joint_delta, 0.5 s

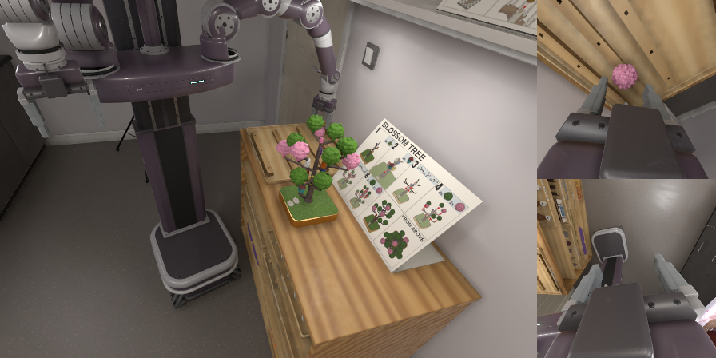R joints 15 -5 28 120 0 37 -15, 323 -256 386, 0 0 -100, 0 -100 0, 94. L joints 82 68 23 63 -1 26 -148, 120 645 87, 0 1 -100, -91 -40 0, 64. Torso joints 892. Base. Camera 972 -174 701, -64 42 -65, 50 86 6

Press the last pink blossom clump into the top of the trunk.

R499500500500499500502500 L498508497492507499496500 B500500500
